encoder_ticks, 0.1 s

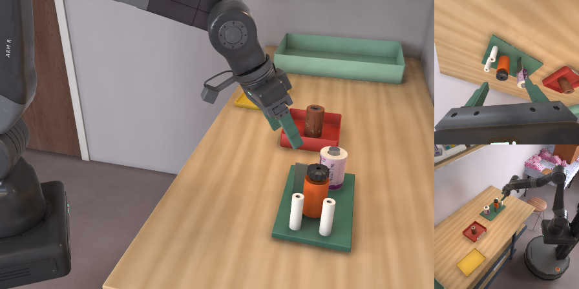R joints 14 26 83 3 43 -17, 597 -197 983, 46 -8 -88, 1 100 -9, 80. Torso joints 362. Base. Camera 253 -861 1372, 26 83 -49, 95 -30 0
2212,2342,2998,2082,2536,1856,80,362,0,0,2048

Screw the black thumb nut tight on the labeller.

2199,2295,3079,2044,2431,1973,80,361,0,0,2048
